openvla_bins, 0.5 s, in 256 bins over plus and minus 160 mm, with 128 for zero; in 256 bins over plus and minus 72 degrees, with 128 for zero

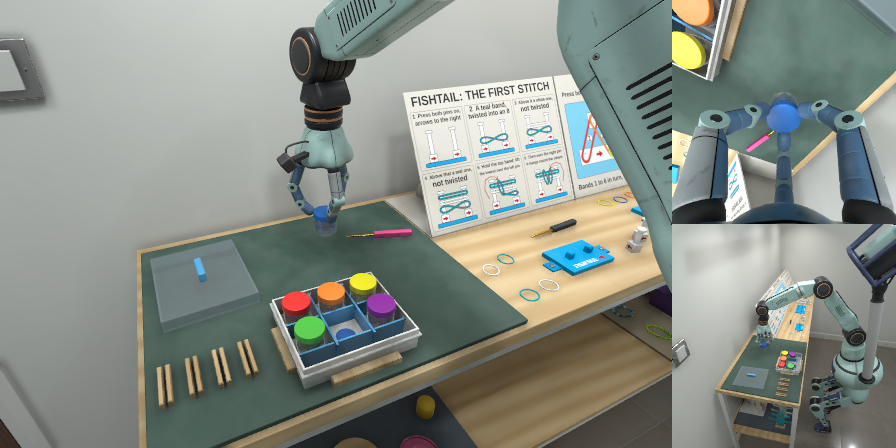R -20 -27 688, 0 86 52, -40 -47 78, 37, tips 0 -27 146, 22 13 146, -23 13 146. Base. Camera 440, 0 -86 -51

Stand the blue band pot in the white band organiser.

147 179 31 128 127 127 40 128 128 128 128 128 128 128 128 128 128 128 128
